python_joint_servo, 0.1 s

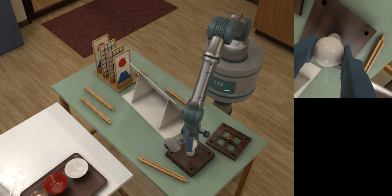R joints 1 54 86 1 39 93, 655 -13 97, 0 1 -100, 100 -9 0, 53. Torso joints 282. Base. Camera 1639 244 1467, -63 -31 -71, -43 90 -1
arm.servo_j([0.024, 0.950, 1.504, 0.011, 0.687, 1.629])
arm.gripper.move(0.053)
torso.move(0.282)
base.move(0.000, 0.000, 0.000)

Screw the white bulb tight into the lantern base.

arm.servo_j([0.041, 0.941, 1.523, 0.000, 0.671, 2.083])
arm.gripper.move(0.048)
